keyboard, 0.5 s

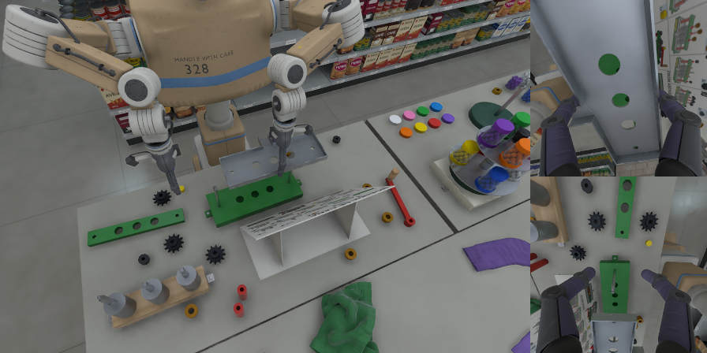R -237 687 430, 0 100 0, -35 0 94, 68, tips 0 -43 146, 0 42 147. L 63 717 539, -5 100 0, 14 1 -99, 107, tips 0 62 147, 0 -61 147. Base. Camera 944, 3 84 54, 100 -3 0

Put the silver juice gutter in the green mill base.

R> a1 L> a50 f22 s21 q2 x15
